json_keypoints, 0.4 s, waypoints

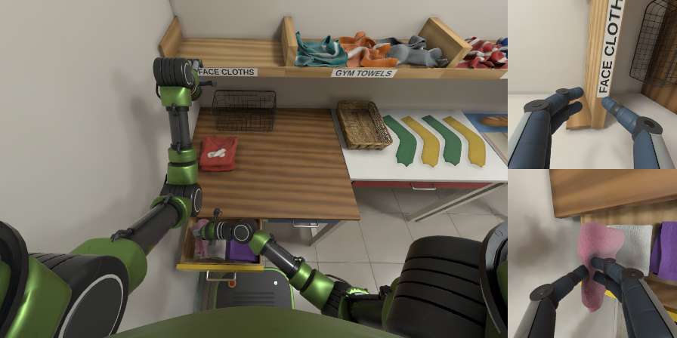R 299 206 842, 12 52 -84, 6 -85 -52, 3, tips 0 -14 145, 12 6 147, -12 6 147. L 776 200 1238, 98 -2 -22, -22 0 -98, 26, tips 0 22 146, 12 -21 147, -12 -21 146. Base. Head 0 57. Camera 103 1 1639, 54 0 -84, 0 -100 0
{"right": {"points": [285.1, 142.8, 943.3, 298.3, 215.3, 847.9, 299.6, 196.0, 836.1], "thumb": [0.0, -13.6, 145.3], "index": [11.5, 6.0, 147.5], "middle": [-11.5, 6.4, 146.6]}, "left": {"points": [659.0, 202.6, 1264.6, 770.9, 200.4, 1215.5, 781.1, 200.5, 1260.6], "thumb": [0.0, 22.1, 145.6], "index": [11.5, -21.3, 146.7], "middle": [-11.5, -21.3, 146.5]}, "base": [0.0, 0.0, 0.000], "head": [0.000, 0.999]}

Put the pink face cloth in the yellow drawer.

{"right": {"points": [286.9, 150.7, 903.7, 300.3, 222.2, 807.7, 301.4, 205.2, 797.2], "thumb": [0.0, 18.7, 126.8], "index": [11.5, -20.6, 131.8], "middle": [-11.5, -18.2, 132.6]}, "left": {"points": [658.9, 202.6, 1264.6, 770.8, 200.3, 1215.5, 781.0, 200.4, 1260.6], "thumb": [0.0, 22.0, 145.6], "index": [11.5, -21.2, 146.7], "middle": [-11.5, -21.2, 146.5]}, "base": [0.1, 0.0, 0.000], "head": [0.000, 0.998]}
